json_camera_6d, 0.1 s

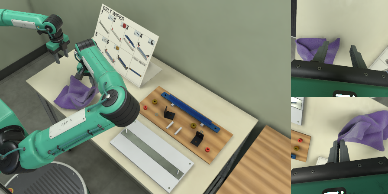R -228 -59 1237, 1 62 79, -98 -13 12, 4. L -439 -205 1440, -3 65 76, 54 -63 56, 53. Base. Camera 1131, -1 -62 -79
{"right": {"position": [-0.228, -0.059, 1.237], "rotation": [-0.173, 0.776, -0.606, -0.985, -0.127, 0.118], "gripper": 0.004}, "left": {"position": [-0.439, -0.205, 1.440], "rotation": [-0.844, -0.420, 0.334, 0.536, -0.629, 0.562], "gripper": 0.053}, "base": [0.000, 0.000, 0.000]}

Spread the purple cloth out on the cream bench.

{"right": {"position": [-0.199, -0.025, 1.239], "rotation": [-0.060, 0.786, -0.616, -0.998, -0.039, 0.048], "gripper": 0.000}, "left": {"position": [-0.396, -0.180, 1.429], "rotation": [-0.951, -0.236, 0.199, 0.309, -0.701, 0.643], "gripper": 0.053}, "base": [0.000, 0.000, 0.000]}
